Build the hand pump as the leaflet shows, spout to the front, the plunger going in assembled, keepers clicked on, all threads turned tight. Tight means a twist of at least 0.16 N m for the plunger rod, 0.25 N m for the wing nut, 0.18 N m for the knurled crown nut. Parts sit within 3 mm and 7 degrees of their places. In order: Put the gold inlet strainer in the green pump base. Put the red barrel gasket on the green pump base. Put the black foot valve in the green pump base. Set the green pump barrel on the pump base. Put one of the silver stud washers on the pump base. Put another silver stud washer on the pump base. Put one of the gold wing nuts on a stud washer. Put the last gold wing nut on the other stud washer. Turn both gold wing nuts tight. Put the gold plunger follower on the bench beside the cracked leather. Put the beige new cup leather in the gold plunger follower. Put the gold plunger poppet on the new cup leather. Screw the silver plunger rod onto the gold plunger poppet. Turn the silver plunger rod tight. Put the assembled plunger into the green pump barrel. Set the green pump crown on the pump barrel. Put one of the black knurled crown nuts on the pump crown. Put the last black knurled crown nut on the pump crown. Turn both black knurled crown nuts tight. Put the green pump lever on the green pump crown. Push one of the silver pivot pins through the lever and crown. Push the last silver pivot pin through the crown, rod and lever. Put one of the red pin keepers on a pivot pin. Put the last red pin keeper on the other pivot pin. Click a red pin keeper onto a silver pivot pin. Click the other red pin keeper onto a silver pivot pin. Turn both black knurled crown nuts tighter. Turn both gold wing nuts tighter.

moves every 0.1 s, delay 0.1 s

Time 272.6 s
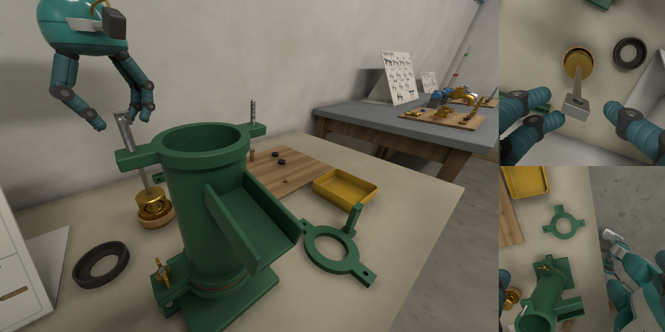C530 R549482291500600500549500413126t500425646i512574647m488574647e614445263 L446520324500600499445500417046t500531645i512463646m488473645e392454271 E500530

Li500503500
Li500505500
L500501500500499500500
L501502500500498500500
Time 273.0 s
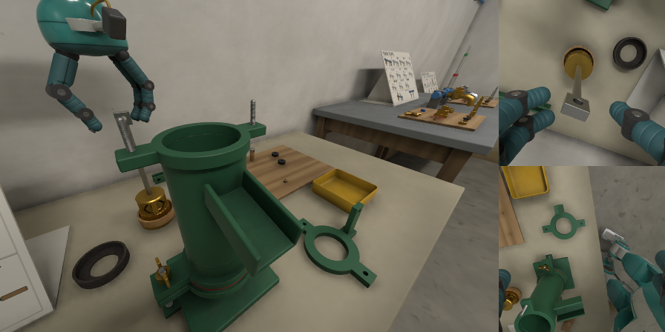C530 R549482291500600500549500413126t500425646i512574647m488574647e614445263 L446520324500600499445500416051t500534645i512465646m488467646e392454271 E500530

L503502501500490500500
L505501502501479500500
L505501502501467500500
L502502501500456500500
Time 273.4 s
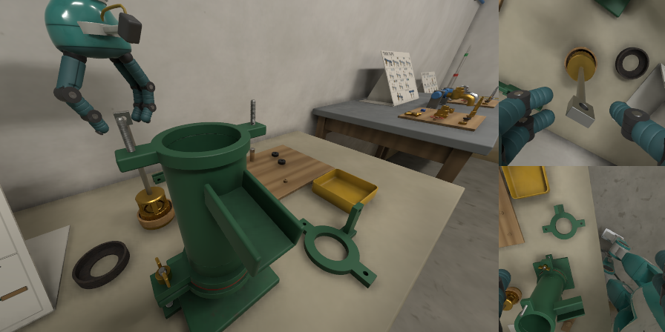C530 R549482291500600500549500413126t500425646i512574647m488574647e614445263 L448521325500600500473500404050t500534645i512466646m488467646e393454272 E500530

L500503501500449500500
L500504500501447500500e501496500
L500505500501447500500e501495500
L500504500500447499500e501497500
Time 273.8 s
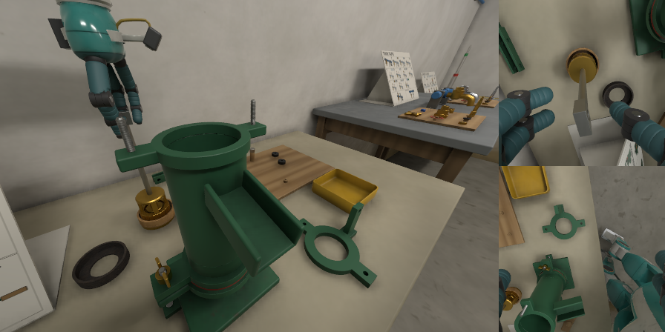C530 R549482291500600500549500413126t500425646i512574647m488574647e614445263 L448522325500600500550500413050t500534645i512466646m488467646e394453273 E500530

L500505500500447499500
L500506500501446500500
L500508499500446500500
L500507500500447500500
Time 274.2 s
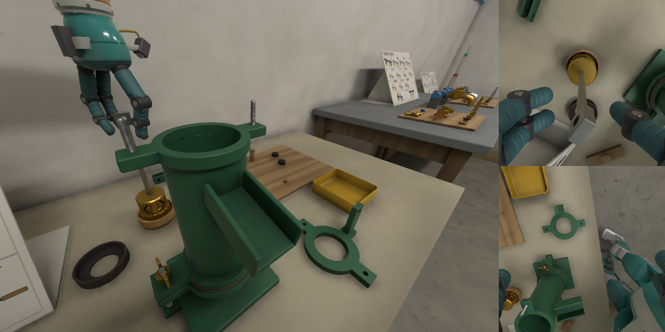C530 R549482291500600500549500413126t500425646i512574647m488574647e614445263 L448525325500600500597500477050t500534645i512466646m488467646e394453273 E500530

L500506500500447500500e502497501
L501507500500447500500
L500507500501447500500
L500507500501447500500
